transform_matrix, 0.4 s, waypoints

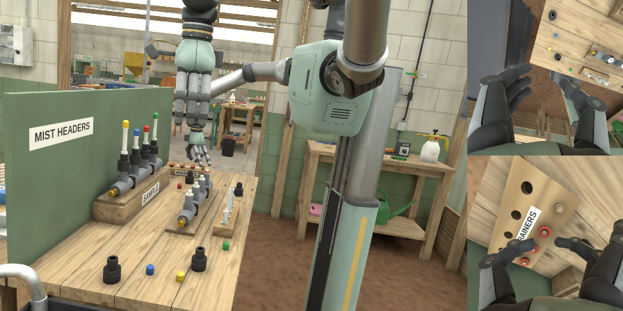R 436 -490 71, 0 1 -100, -49 87 1, 28, tips 0 -24 129, 23 102 129, 0 22 131, -23 102 129. L 494 398 397, -1 0 -100, 0 -100 0, 47, tips 0 33 144, 23 -31 147, 0 -31 147, -23 -31 147. Base. Camera 512 1092 483, -16 -96 -22, -98 14 12
right matrix: -0.872 -0.490 -0.003 0.436 -0.490 0.872 0.008 -0.490 -0.001 0.009 -1.000 0.071; gripper: 0.028; thumb: 0.000 -0.024 0.129; index: 0.023 0.102 0.129; middle: 0.000 0.022 0.131; ring: -0.023 0.102 0.129
left matrix: 1.000 0.000 -0.007 0.494 0.000 -1.000 0.001 0.398 -0.007 -0.001 -1.000 0.397; gripper: 0.047; thumb: 0.000 0.033 0.144; index: 0.023 -0.031 0.147; middle: 0.000 -0.031 0.147; ring: -0.023 -0.031 0.147
base: 0.000 0.000 0.000

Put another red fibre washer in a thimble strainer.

right matrix: -0.872 -0.490 0.003 0.437 -0.490 0.872 0.014 -0.490 -0.009 0.011 -1.000 0.040; index: 0.023 0.103 0.129
left matrix: 1.000 0.000 -0.008 0.494 0.000 -1.000 0.001 0.398 -0.008 -0.001 -1.000 0.397; thumb: 0.000 0.033 0.145; index: 0.023 -0.032 0.146; middle: 0.000 -0.032 0.146; ring: -0.023 -0.032 0.146
